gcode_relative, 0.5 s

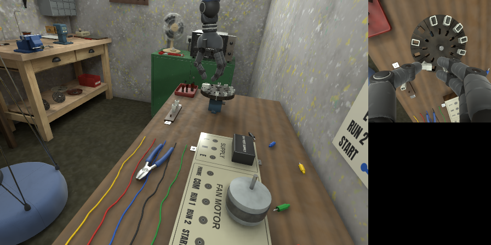R 1042 -404 168, 11 -10 -99, 56 -82 14, 30, tips 0 -27 176, 15 25 178, -15 25 178. Base. Camera 597 -1157 407, 36 79 -49, 93 -37 8

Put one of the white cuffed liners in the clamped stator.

G91 G1 X-3.1 Y-8.6 Z1.0 A0.4 B0.9 C20.0 S26.5
M100 (thumb) 0.0 1.7 0.3
M100 (index) 0.0 -0.8 -0.1
M100 (middle) 0.0 -1.7 -0.5
